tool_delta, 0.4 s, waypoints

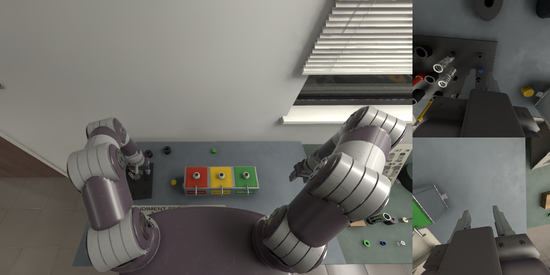R 426 787 316, 0 100 1, 99 1 -11, 52. L -335 907 407, 0 100 -1, 100 0 1, 27. Base. Head 0 55. Camera 1737, 0 82 57, 100 0 0

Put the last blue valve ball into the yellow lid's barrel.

L500499524500500500500 B500500500 E501500
